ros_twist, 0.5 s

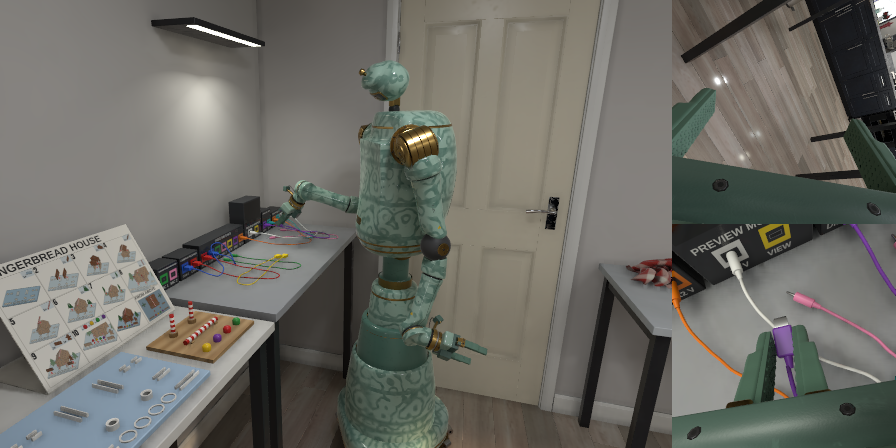R 401 -437 956, 50 -40 -77, -63 -77 -1, 16. L -166 320 691, -90 31 -32, -2 69 72, 110. Base. Camera 481 1393 1437, -17 -95 -26, -98 18 1

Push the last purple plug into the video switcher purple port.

right_twist: {linear: {x: 0.163, y: 0.162, z: 0.010}, angular: {x: 0.00, y: 0.01, z: 0.26}}
right_gripper: {position: 0.000}
left_twist: {linear: {x: 0.000, y: 0.000, z: 0.000}, angular: {x: 0.00, y: 0.00, z: 0.00}}
left_gripper: {position: 0.110}
cmd_vel: {linear: {x: 0.000, y: 0.000}, angular: {z: 0.000}}
